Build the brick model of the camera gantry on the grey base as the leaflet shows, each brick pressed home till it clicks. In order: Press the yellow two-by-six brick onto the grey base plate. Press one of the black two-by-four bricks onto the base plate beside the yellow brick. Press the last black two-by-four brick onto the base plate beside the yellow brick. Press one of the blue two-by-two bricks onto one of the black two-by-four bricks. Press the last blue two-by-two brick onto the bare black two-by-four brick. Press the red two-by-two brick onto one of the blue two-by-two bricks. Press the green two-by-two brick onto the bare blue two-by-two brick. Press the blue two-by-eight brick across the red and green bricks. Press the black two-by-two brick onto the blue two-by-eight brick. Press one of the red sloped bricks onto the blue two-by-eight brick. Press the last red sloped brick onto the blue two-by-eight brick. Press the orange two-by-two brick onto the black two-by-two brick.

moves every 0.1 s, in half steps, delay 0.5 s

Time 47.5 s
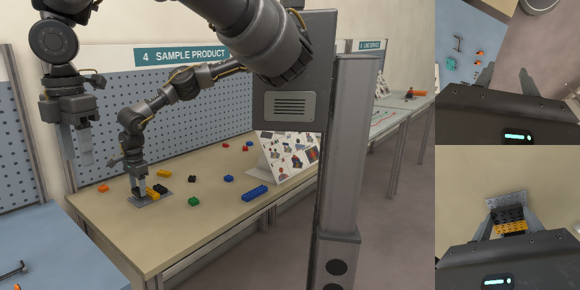C519 R418636503500600500431500573063e468533522 L429553381500600500582500443053e468467336

hold
hold
hold
hold
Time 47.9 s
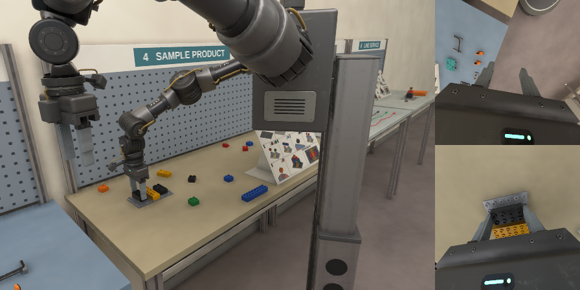C519 R418639503500600500431500573063e470537519 L429553381500600500582500443053e468467336

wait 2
R500502500
hold
R503504500
R502504501
R502504501
R500506500
R500510500
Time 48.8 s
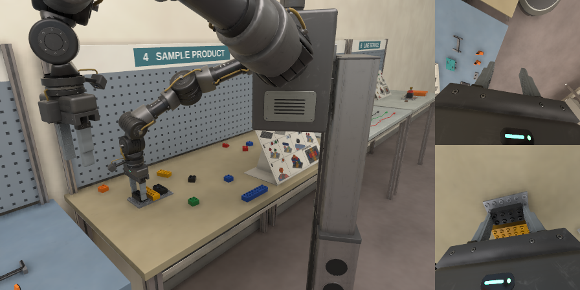C519 R418639503500600500431500573063e470537518 L429553381500600500582500443053e468467336

R500522500
R502534501
R502534501
hold
